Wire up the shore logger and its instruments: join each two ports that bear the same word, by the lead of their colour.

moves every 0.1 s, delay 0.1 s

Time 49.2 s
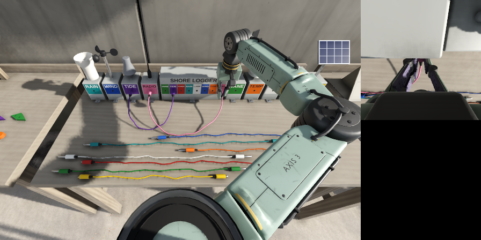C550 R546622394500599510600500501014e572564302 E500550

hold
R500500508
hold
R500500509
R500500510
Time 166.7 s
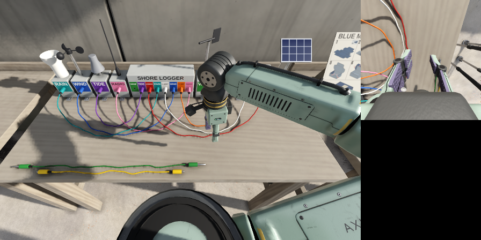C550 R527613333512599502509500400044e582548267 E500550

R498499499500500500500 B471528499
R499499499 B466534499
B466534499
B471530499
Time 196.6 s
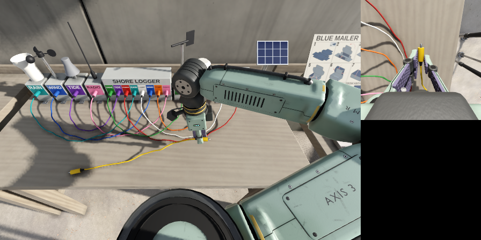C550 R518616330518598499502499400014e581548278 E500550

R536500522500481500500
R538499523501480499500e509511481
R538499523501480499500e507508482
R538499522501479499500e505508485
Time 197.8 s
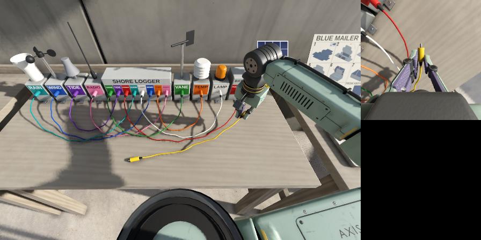C550 R564615358511598513576500436014e587561265 E500550

R536499522501480499500
R536499522500480499500
R536500522500479500500e499505510
R536500523501479500500e498504514
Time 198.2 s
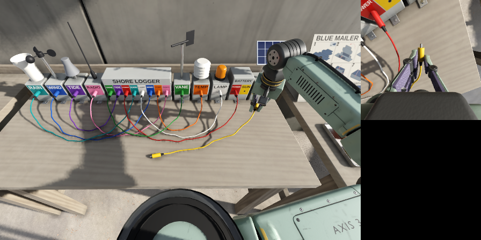C550 R578616367507598516592500460014e587565268 E500550

R535501525501480499500e496505519
R531504528501480499500e495508524
R524508531501480499500e492507529
R517511531501482500500
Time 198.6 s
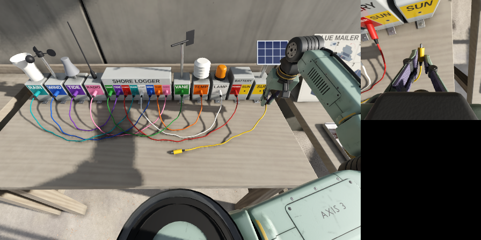C550 R591617378502598518599500487014e585567278 E500550

R509513528500486499500
R502510521500492499500
R499506512501496499500
hold
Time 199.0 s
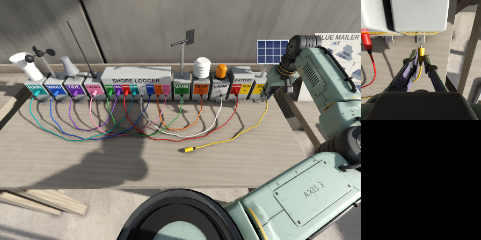C550 R594620387500598518600500501014e581569287 E500550

hold
hold
R499500501
hold
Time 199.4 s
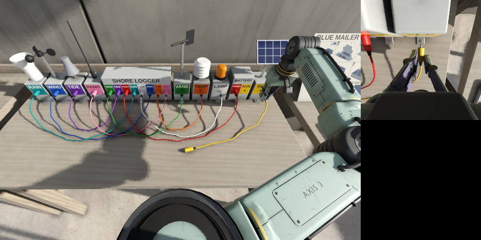C550 R594621387500598519600500501014e581570287 E500550

R500500502
R500501504499500500500
R499501507
R499501508
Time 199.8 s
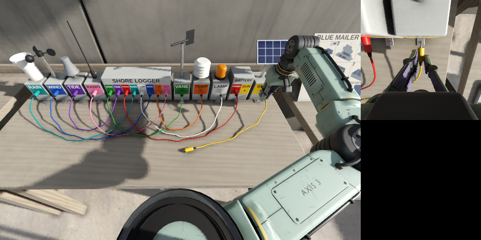C550 R594621389500598518600500501014e580570289 E500550

R500500508
R500500508
R499500509
R500500509
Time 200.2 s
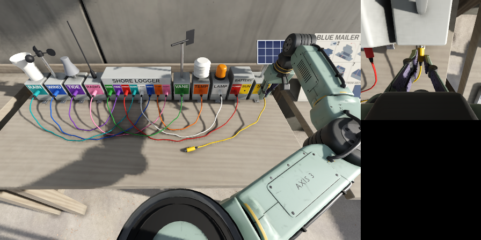C550 R594621392500598517600500501014e578570293 E500550

R500500509501500500500
R500501510503500500500
R500501510504500500500
R500501511505500500500
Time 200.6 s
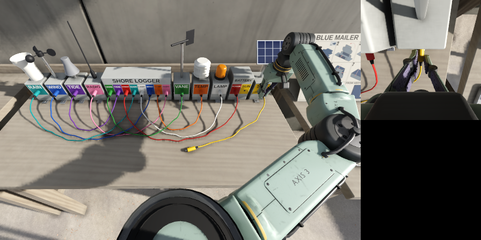C550 R594621394499598518600501502014e578570295 E500550

hold
hold
R500500505501500499500
R500500502500500499512
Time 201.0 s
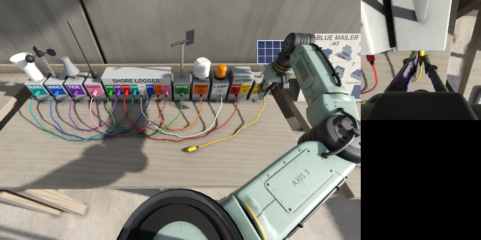C550 R594621394499598518600501502014e578570295 E500550

R500500501
R500500501500500500500
hold
R500498499
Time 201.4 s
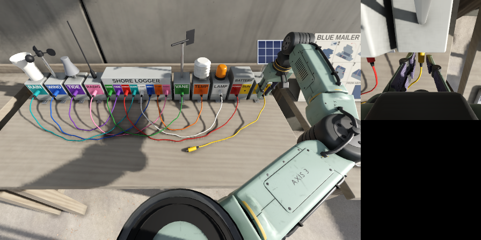C550 R594621394499598517600500502026e577570295 E500550

R499492495e504492493
R498484490
R492480482500496500500
R483482477500490500518
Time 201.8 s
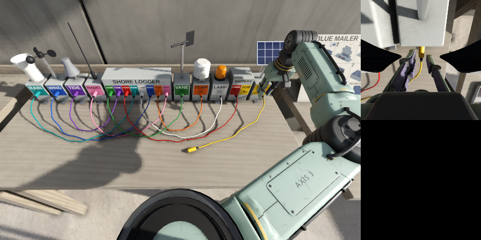C550 R592617390499598518600500503026e579568291 E500550

R477487476500485500500
R474493477500482500500
R471499478500481501500e508500480
R470502479499480501500
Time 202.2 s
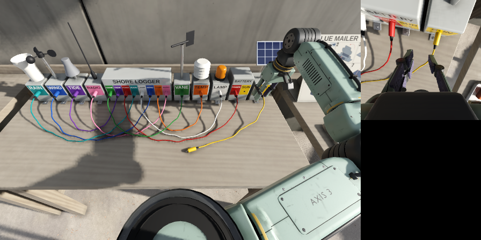C550 R582613381496598518597499526044e584567280 E500550

R470503479499480501500
R471503480500480501500
R471503479500480501500
R471503479499481500500e504503488
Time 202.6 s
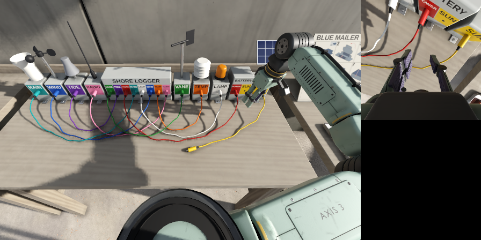C550 R570614372491598516586500552044e586569274 E500550

R470503480499481500500e503501489
R470503480499480501500
R471504480500481501500
R472503480500481501500
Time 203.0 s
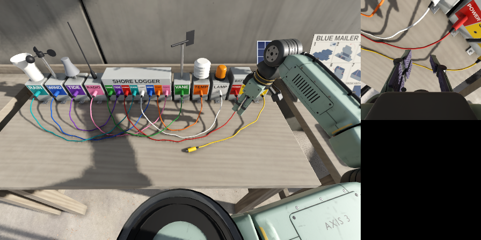C550 R558615363487598512568500573044e587571269 E500550

R471503479500481500500
R470503479499480500500e502503494
R472503479499481501500e501502495
R472503480499481501500e501502496
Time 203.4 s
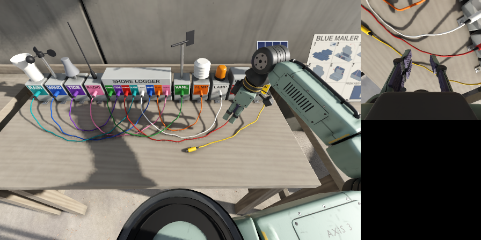C550 R547617355484598508546500589044e588573267 E500550

R471504479500480501500
R470503479500480500500
R470503479500480500500
R471503480499481500500
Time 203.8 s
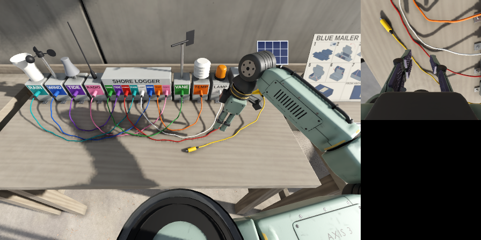C550 R535618346483598504520500598044e588575266 E500550

R472503480499481501500e499502505
R471503480499481501500
R471504479500481500500
R471505479500481500500
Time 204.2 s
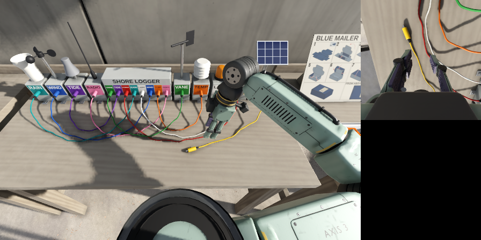C550 R523619338482598498493500600044e588576268 E500550

R473507481500482501500
R475510482499483501500
R483513488499489500500e499504506
R490515493500494500500
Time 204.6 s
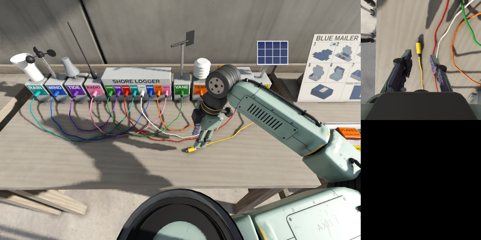C550 R513623331483598494471501596044e587579271 E500550

R496510497
R499504499
hold
hold
hold
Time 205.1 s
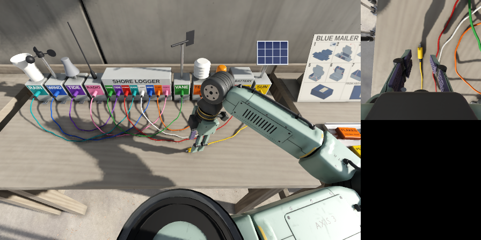C550 R512626330483598494469500595044e587580271 E500550

hold
R500501500
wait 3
R501506499500499500479
R502512499500498500500
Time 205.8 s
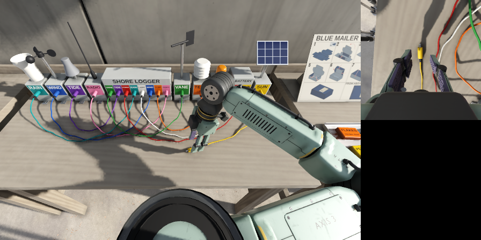C550 R512626330483598494469500595044e587581271 E500550

R502516499500498500500
R501515499500498500500
R501513499
R500509500
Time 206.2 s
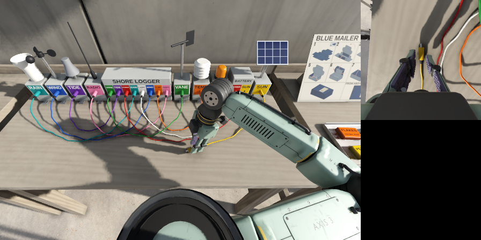C550 R513632329483598493466500594023e587585270 E500550

R500506500
R500504500
R500502500
hold
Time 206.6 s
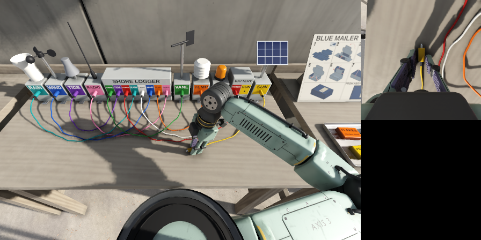C550 R513635329483598494466500594023e587586270 E500550

R500502500500500500477
hold
hold
hold
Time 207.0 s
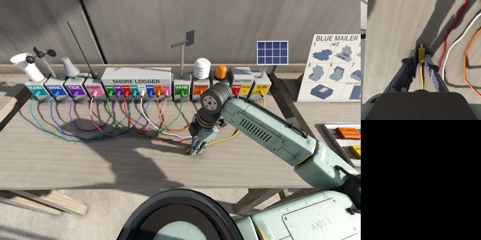C550 R513635329483598493466501594015e587586270 E500550

hold
hold
hold
hold
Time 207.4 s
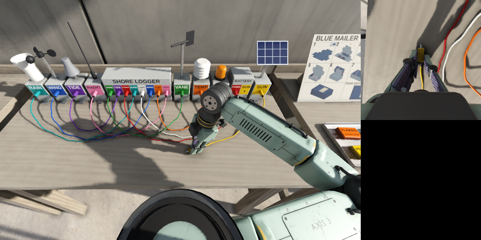C550 R513635329483598493466501594014e587586270 E500550

hold
hold
R499491501500501500500
R500481502500503500500e501486502
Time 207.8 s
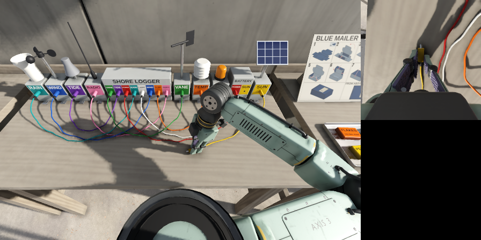C550 R513634329483598493466500594014e587585270 E500550

R501472502500508500500
R504470503500514500500
R508471506500517500500
R513475510500519500500
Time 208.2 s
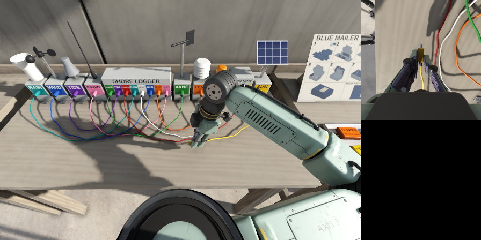C550 R514622331482598497483500598014e588578269 E500550

R519480514500519500500
R523486517500520500500e502489492
R524492519500519500500e502492492
R525496520500520500500e501493494
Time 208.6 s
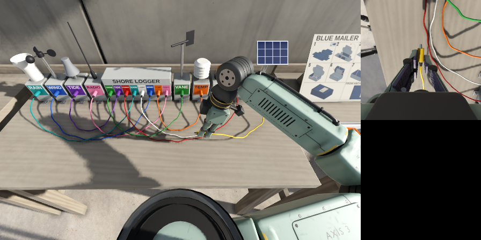C550 R523616337482598501510500600014e588574266 E500550

R526500520500520500500e501497495
R526500520500519500500e501497496
R526500519501519500500e500497497
R526500519501519499500
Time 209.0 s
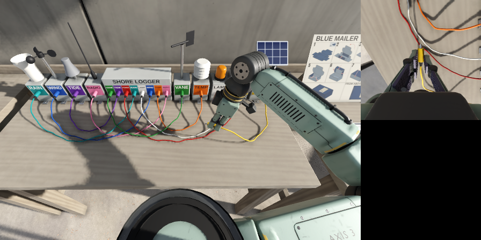C550 R533616345482598506537501593014e588573265 E500550

R526500519500519499500
R526500520500519499500
R525500519500519500500
R526500519501519500500e499493502
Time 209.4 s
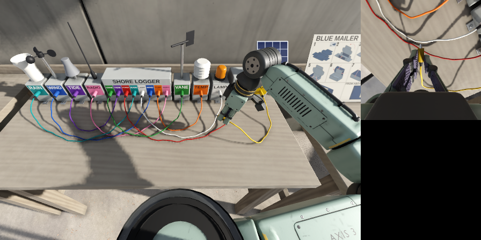C550 R544616353485598510560501580014e588572265 E500550

R526500519501520500500e499494503
R526499520500519499500e499496505
R525500519500519499500e499496507
R525500519500519499500e498495508
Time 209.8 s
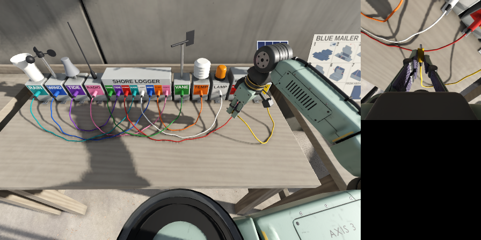C550 R555616362489598514580501560014e588570268 E500550

R526500519501519499500e498496508
R526500520501519500500e498498508
R525500521501520500500e497496511
R524501521500519500500
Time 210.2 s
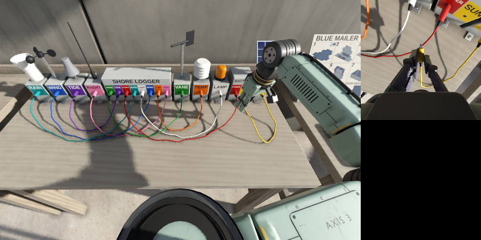C550 R565616370493598517593501536014e587568272 E500550

R523503522500519499500
R520505523500519499500
R516508526501518499500
R511511527501515500500
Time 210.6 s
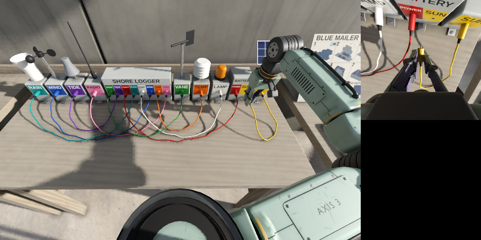C550 R573617380498598518600500510014e584568279 E500550

R506512524500509500500e492502521
R502511519500504500500e493501518
R500506511
hold
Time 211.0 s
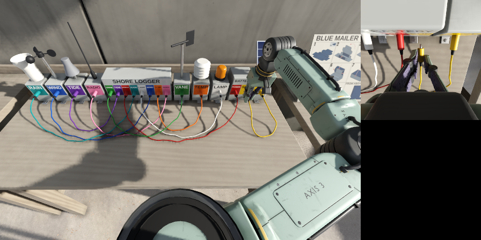C550 R575622387499598518600500502014e581569287 E500550

hold
hold
hold
R500500503
R500499506500500499500
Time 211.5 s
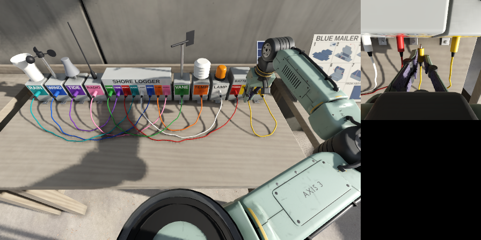C550 R575622388499598518600500502014e581570287 E500550

R500499509
R500500511
R500500512
R500500512501500500500
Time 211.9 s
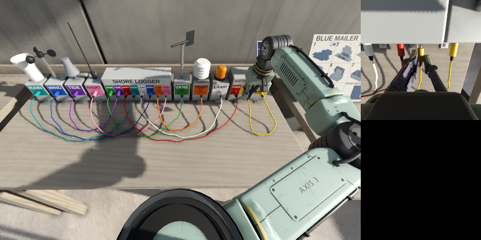C550 R575622391500598518600500502014e579570291 E500550

R499500510502500500500
R500500510504500500500
R500501510505500500500
R500501511
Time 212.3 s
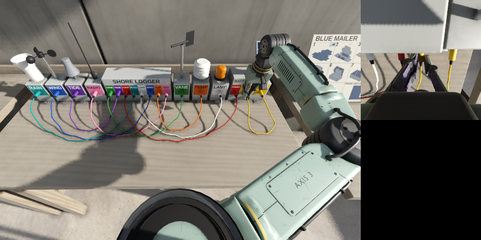C550 R575622393500598518600500502014e579570292 E500550

hold
hold
R500500504502500499500
R500500501500500500512
